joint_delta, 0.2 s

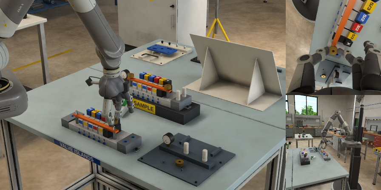R joints 39 30 30 128 -40 34 -35, 466 -88 119, 0 0 -100, 75 66 0, 22, tips 0 -24 175, 30 100 174, 0 21 177, -30 95 176. Torso joints 880. Base. Camera -142 -1549 938, 41 81 -42, 89 -46 -2

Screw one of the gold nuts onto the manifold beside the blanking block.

R492502494499495499507486t500513496i500500500m500480492r500500500 B500500500
